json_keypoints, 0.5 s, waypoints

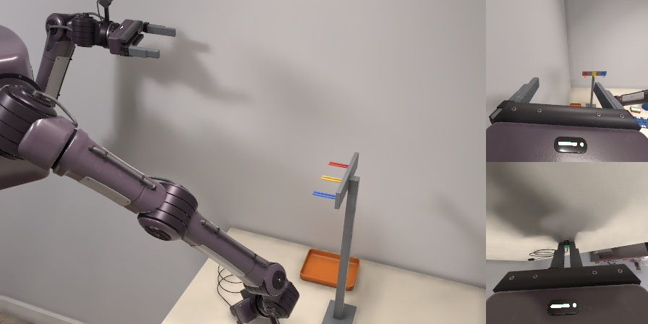R 486 -250 17, -10 73 -68, -99 -13 1, 10. L 485 99 618, 71 -70 -7, -70 -69 -17, 110. Camera -39 -1101 987, 47 74 -48, 85 -53 0
{"right": {"points": [497.5, -337.2, 98.4, 500.6, -248.1, 16.7, 471.3, -251.8, 16.9]}, "left": {"points": [399.5, 183.1, 627.2, 439.4, 54.1, 607.1, 530.3, 144.2, 629.8]}}

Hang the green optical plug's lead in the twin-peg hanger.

{"right": {"points": [496.8, -337.1, 119.0, 496.7, -248.6, 37.4, 476.7, -251.0, 37.3]}, "left": {"points": [399.4, 182.6, 627.0, 439.3, 53.6, 606.9, 530.2, 143.8, 629.6]}}
